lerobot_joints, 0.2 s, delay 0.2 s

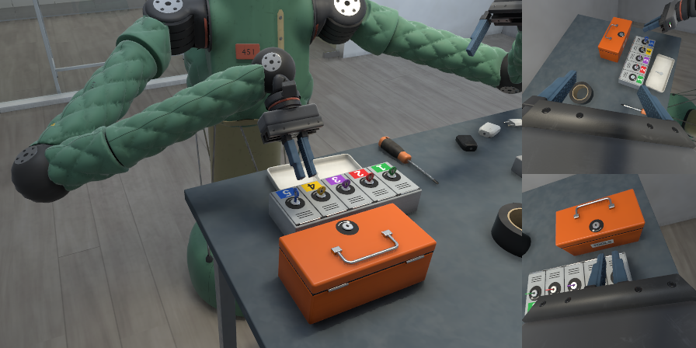R joints 68 36 -63 134 -143 99 68, 675 -37 147, 73 13 -67, 18 -98 1, 13. L joints 45 65 -6 125 -78 84 -21, 621 356 332, 45 -62 -65, -88 -41 -23, 110. Torso joints 513. Camera 1327 -270 606, -81 18 -56, 22 98 1
{"right_j1.pos": 67.6, "right_j2.pos": 35.6, "right_j3.pos": -62.6, "right_j4.pos": 133.7, "right_j5.pos": -142.9, "right_j6.pos": 99.4, "right_j7.pos": 68.1, "right_grip.pos": 11, "left_j1.pos": 44.7, "left_j2.pos": 65.0, "left_j3.pos": -6.1, "left_j4.pos": 124.9, "left_j5.pos": -78.3, "left_j6.pos": 83.8, "left_j7.pos": -20.5, "left_grip.pos": 100, "t1.pos": 512.7}

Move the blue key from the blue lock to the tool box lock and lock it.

{"right_j1.pos": 65.6, "right_j2.pos": 37.2, "right_j3.pos": -63.4, "right_j4.pos": 135.8, "right_j5.pos": -144.9, "right_j6.pos": 98.2, "right_j7.pos": 68.6, "right_grip.pos": 27, "left_j1.pos": 44.7, "left_j2.pos": 65.0, "left_j3.pos": -6.1, "left_j4.pos": 124.8, "left_j5.pos": -78.3, "left_j6.pos": 83.8, "left_j7.pos": -20.5, "left_grip.pos": 100, "t1.pos": 512.7}
